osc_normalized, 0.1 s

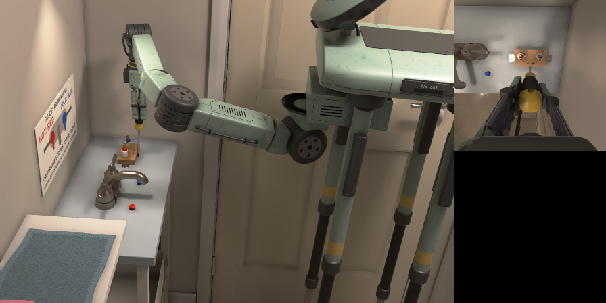R 724 -200 168, -1 0 -100, 9 -100 0, 31. Camera 331 1394 954, 6 -87 -49, -99 -10 6

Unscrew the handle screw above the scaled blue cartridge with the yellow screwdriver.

[0.008, 0.001, 0.001, 0.000, 0.000, 0.000, 0.53]
